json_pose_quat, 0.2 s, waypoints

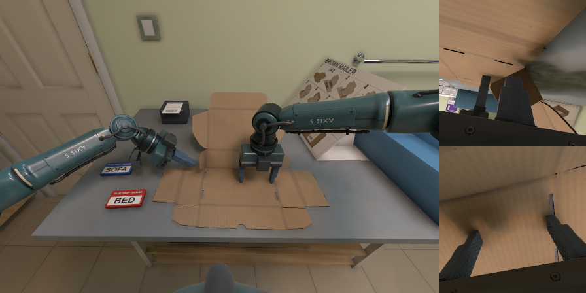R 472 -114 15, 1 0 -100, -2 -100 0, 84. L 509 92 48, 8 -75 -65, 100 8 3, 0. Base. Head 0 38. Camera 113 0 416, 79 0 -61, 0 -100 0
{"right": {"position": [0.472, -0.114, 0.015], "rotation": [0.001, 1.000, -0.010, 0.003], "gripper": 0.084}, "left": {"position": [0.509, 0.092, 0.048], "rotation": [0.315, 0.619, 0.665, -0.273], "gripper": 0.000}, "base": [0.000, 0.000, 0.000], "head": [0.000, 0.658]}

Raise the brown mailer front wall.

{"right": {"position": [0.472, -0.114, 0.000], "rotation": [0.009, 1.000, -0.011, 0.002]}, "left": {"position": [0.500, 0.093, 0.047], "rotation": [0.301, 0.629, 0.665, -0.268]}}
